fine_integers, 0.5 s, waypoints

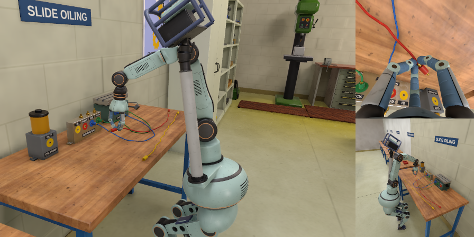R 347 216 102, 2 7 -100, -16 99 6, 2, tips 0 -4 147, 13 7 146, -8 4 147. Base. Camera -528 1111 575, 48 -82 -32, -85 -52 5
34697,21612,10239,-2451,31016,996,213,0,-362,14656,1255,736,14631,-808,403,14713,0,0,0

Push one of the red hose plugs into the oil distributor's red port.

38043,22085,10999,3210,30745,1015,44,0,528,14195,194,77,14082,535,-303,13946,-4,-1,0
